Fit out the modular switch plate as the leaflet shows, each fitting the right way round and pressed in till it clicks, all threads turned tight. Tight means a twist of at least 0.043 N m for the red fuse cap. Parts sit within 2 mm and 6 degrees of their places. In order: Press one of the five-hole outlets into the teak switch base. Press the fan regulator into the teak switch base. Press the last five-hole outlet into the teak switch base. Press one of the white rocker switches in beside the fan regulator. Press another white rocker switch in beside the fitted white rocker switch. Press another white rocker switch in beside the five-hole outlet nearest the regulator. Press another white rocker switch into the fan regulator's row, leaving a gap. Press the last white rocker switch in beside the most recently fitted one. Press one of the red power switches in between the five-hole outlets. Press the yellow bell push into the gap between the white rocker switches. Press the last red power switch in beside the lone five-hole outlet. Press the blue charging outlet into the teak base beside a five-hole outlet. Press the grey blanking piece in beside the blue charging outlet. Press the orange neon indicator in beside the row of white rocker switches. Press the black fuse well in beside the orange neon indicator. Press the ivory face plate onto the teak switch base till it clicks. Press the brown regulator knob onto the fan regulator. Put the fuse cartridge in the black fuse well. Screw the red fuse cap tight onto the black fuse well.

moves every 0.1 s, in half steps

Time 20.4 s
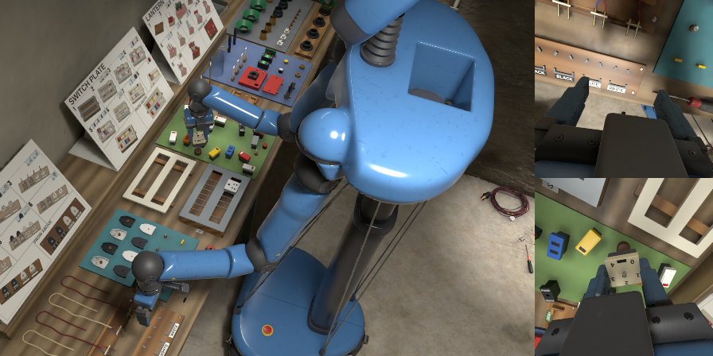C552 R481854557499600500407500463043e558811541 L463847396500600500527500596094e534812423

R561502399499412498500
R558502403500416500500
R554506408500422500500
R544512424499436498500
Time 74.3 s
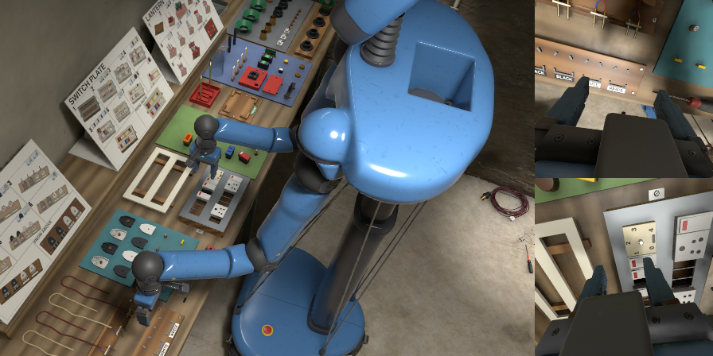C552 R488858527500600499595499468053e566813533 L463847396500600500527500596094e534812423

R497500616
R497500616500498500500
R497500616
R495500618503498501500
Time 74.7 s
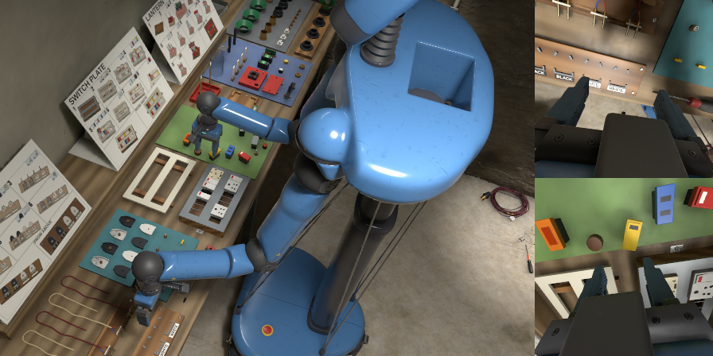C552 R487858553500600499595499469053e565813539 L463847396500600500527500596094e534812423

R494500616503498501500
R494500616
R496500615502498499500
R496506608
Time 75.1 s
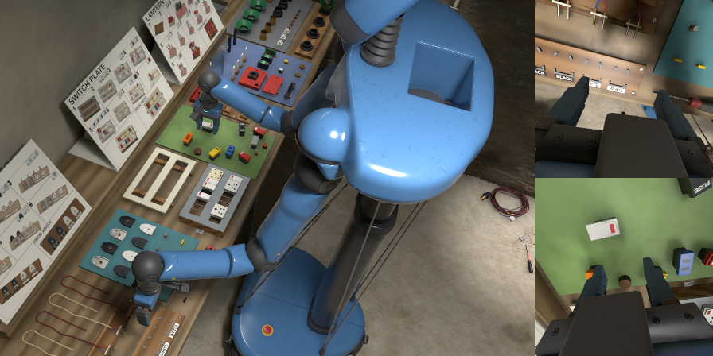C552 R486858578501600499595499470053e560811546 L463847396500600500527500596094e534812423

R497512590501498502500
R497518562
R498520534
R500512514
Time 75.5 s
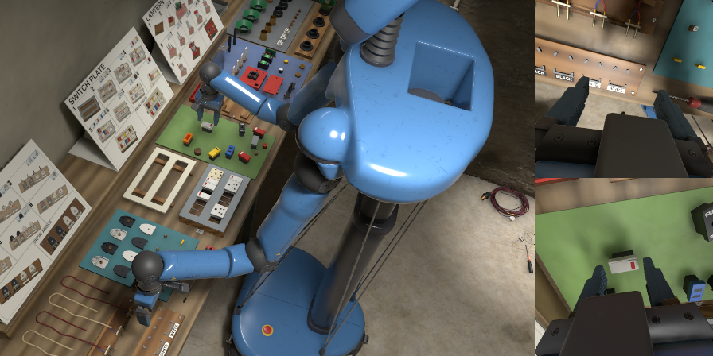C552 R486862590500600499596500471053e556809552 L463847396500600500527500596094e534812423

hold
hold
hold
R500506500500498500500
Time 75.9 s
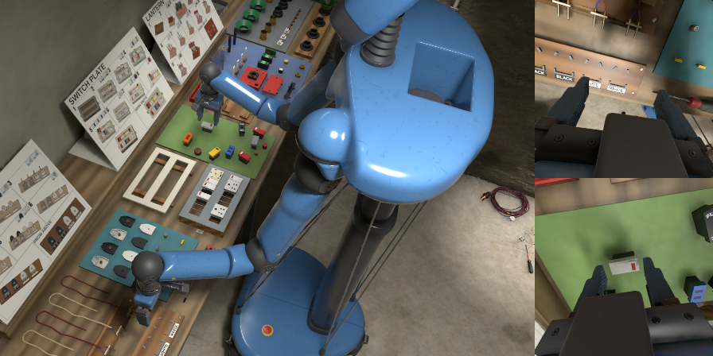C552 R486862590500600500596500471053e556809552 L463847396500600500527500596094e534812423

R500514500
R500520500500498500500
R500522500
R500516500
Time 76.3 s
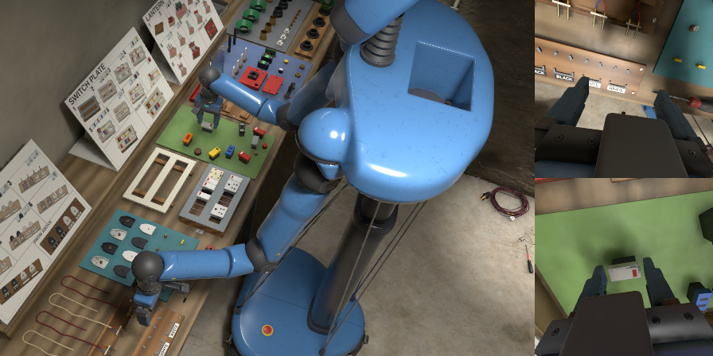C552 R486866590500600500596500472053e556809552 L463847396500600500527500596094e534812423

R500508500
R500504500
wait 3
R500498500500500500481
hold
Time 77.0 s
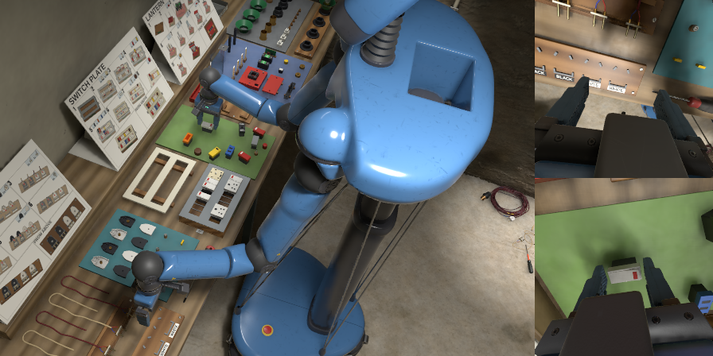C552 R486868590500600500596500472053e556809552 L463847396500600500527500596094e534812423

hold
hold
hold
hold
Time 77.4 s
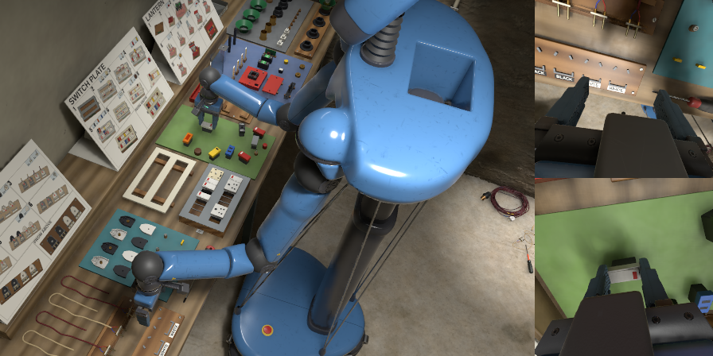C552 R486867590500600500596500472043e556809552 L463847396500600500527500596094e534812423

R500488500
R500468500
R500446486500486500500
R501426461500464500500
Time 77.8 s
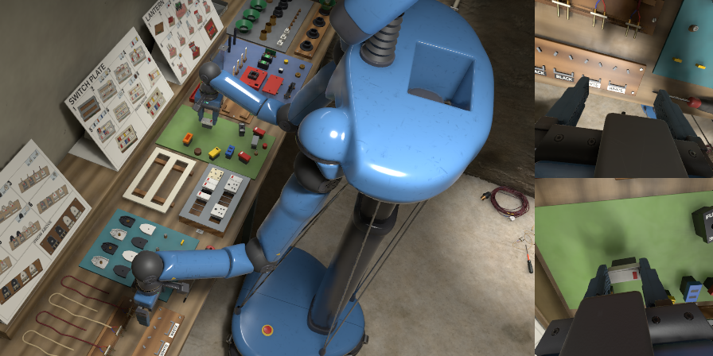C552 R486859588500600500598500480043e556809552 L463847396500600500527500596094e534812423

R501436432502436499500
R502470408501412497500
R502494394499398498500
R501500392497396499500
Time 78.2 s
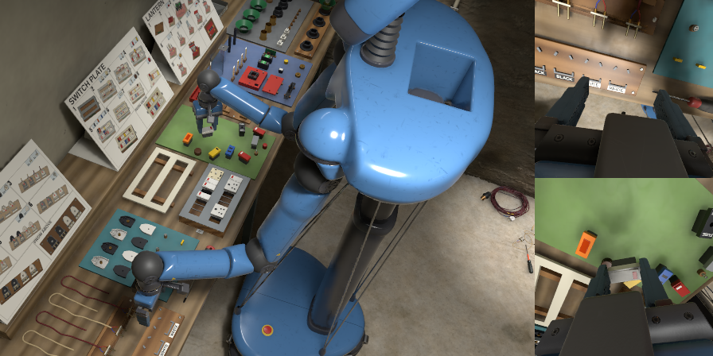C552 R486852567500600501589500546043e560811545 L463847396500600500527500596094e534812423

R500500390499394498500
R500500390500394500500
R501500392498396501500
R501500392497396499500
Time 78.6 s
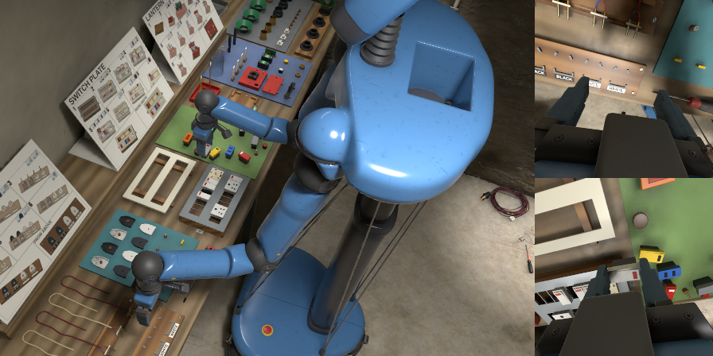C552 R486852543500600501528500596043e564813538 L463847396500600500527500596094e534812423

R503500391499394498500
R501500392500394500500
R500500390500396500500
R501500392499396498500
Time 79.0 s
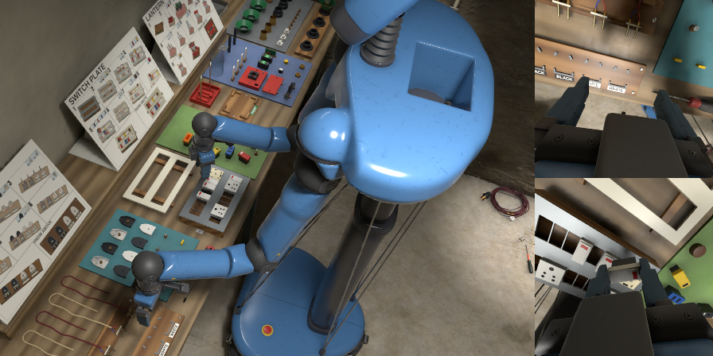C552 R487852519500600501450499587043e564813532 L463847396500600500527500596094e534812423

R501502395497398499500
R499504403497406499500
R500508423498424501500
R502512451500452500500
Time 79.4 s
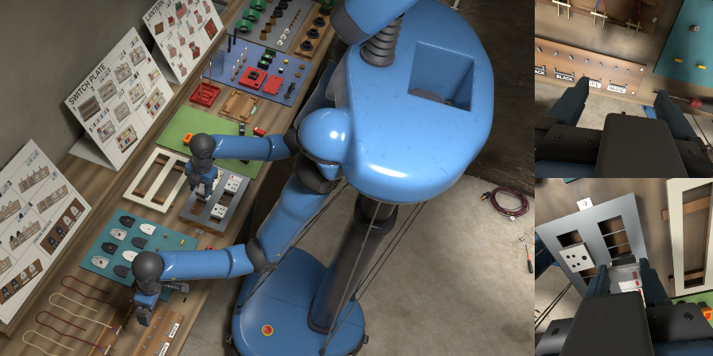C552 R487854500500600501408500540043e561812527 L463847396500600500527500596094e534812423

R501510476500476500500
R499504491
hold
R501500502
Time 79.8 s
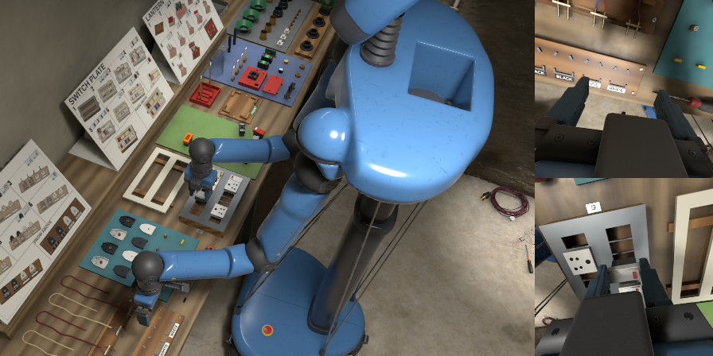C552 R487855498500600500406500533043e560811526 L463847396500600500527500596094e534812423

hold
hold
R500500500
R500504500
R500508500
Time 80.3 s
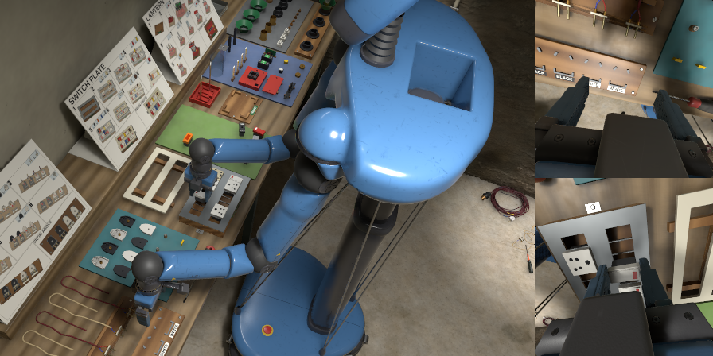C552 R487856498500600500406500534043e560811526 L463847396500600500527500596094e534812423

R500510500
R500510500
R500510500
R500510500
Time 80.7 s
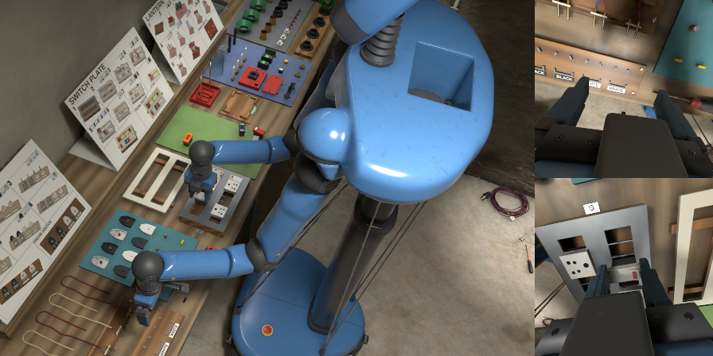C552 R487858498500600500406500534043e561811526 L463847396500600500527500596094e534812423

R502510499
R502510499
R500510500
R500510500
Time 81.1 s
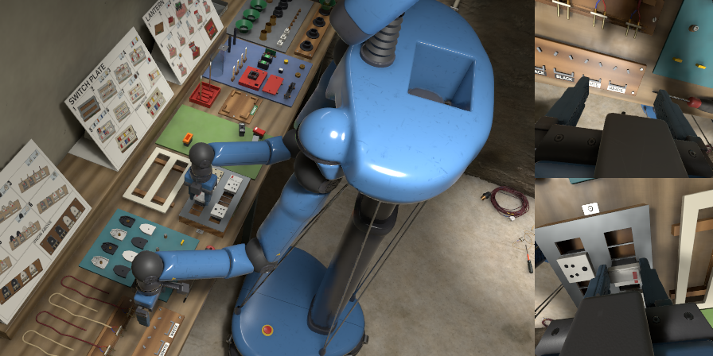C552 R487861498500600501406500534043e561812526 L463847396500600500527500596094e534812423

R500510500
R500510500
R500510500
R500510500
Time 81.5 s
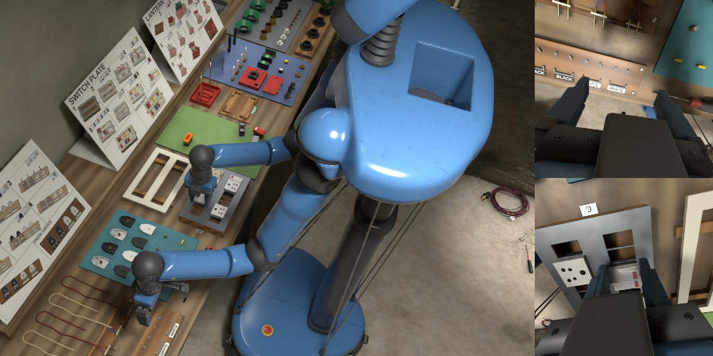C552 R487863498500600501406500534043e561812526 L463847396500600500527500596094e534812423

R500510500
R500510500
R500508500
R500506500
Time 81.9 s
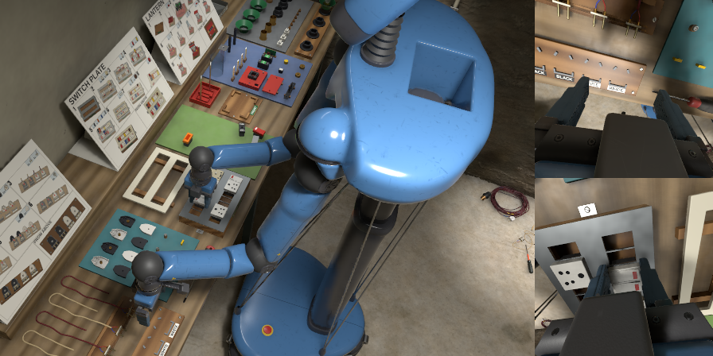C552 R487865498500600501406500534043e561812526 L463847396500600500527500596094e534812423

R500510500
R500514500
R500518500
R500520500
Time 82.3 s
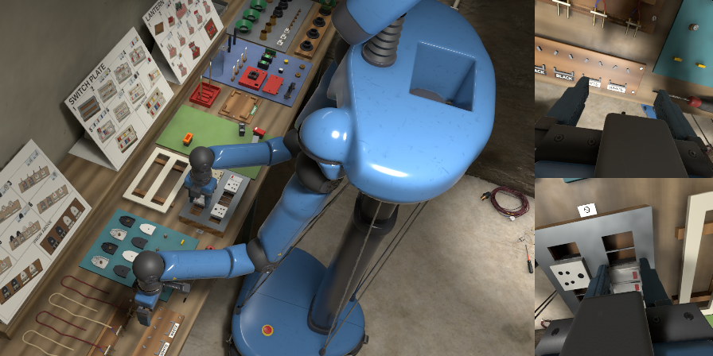C552 R487865498499600501406499534043e561811526 L463847396500600500527500596094e534812423

R500524500
R497502499
R498500501
hold
